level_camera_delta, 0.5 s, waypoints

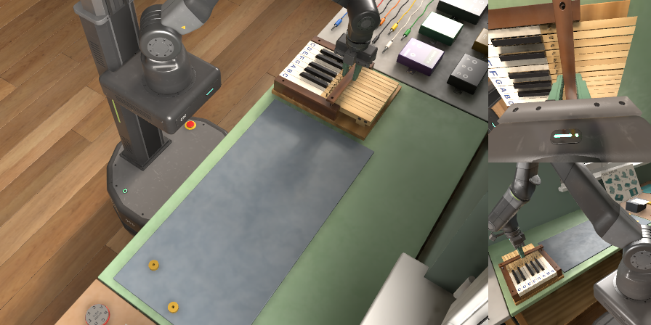R 310 1155 1099, 1 100 0, 82 0 -58, 23. Base. Camera 1258, -1 83 56, 100 1 0

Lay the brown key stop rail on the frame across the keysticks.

R504501501500501500477 B500500500
